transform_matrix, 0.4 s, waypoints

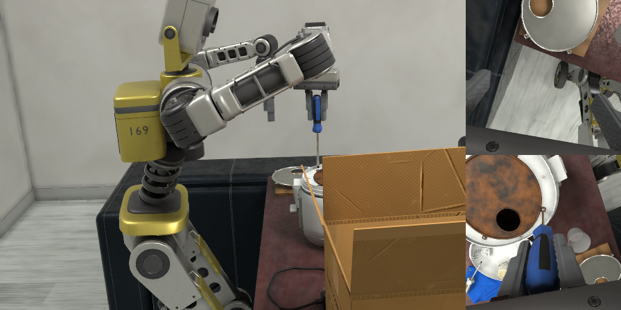R 378 39 322, -1 -2 -100, -93 36 0, 24. L 287 390 241, 0 0 -100, 0 -100 0, 110. Base. Camera 97 -1621 817, 3 94 -33, 100 -6 -7
right matrix: -0.362 -0.932 -0.008 0.378 -0.932 0.362 -0.018 0.039 0.019 0.001 -1.000 0.322; gripper: 0.024
left matrix: 1.000 0.001 0.001 0.287 0.001 -1.000 0.000 0.390 0.001 0.000 -1.000 0.241; gripper: 0.110
base: 0.000 0.000 0.000

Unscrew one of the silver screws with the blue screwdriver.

right matrix: -0.967 -0.254 -0.004 0.378 -0.254 0.967 -0.031 0.040 0.012 -0.029 -1.000 0.322; gripper: 0.000
left matrix: 1.000 0.001 0.000 0.288 0.001 -1.000 0.000 0.390 0.000 0.000 -1.000 0.241
base: 0.001 0.000 0.000
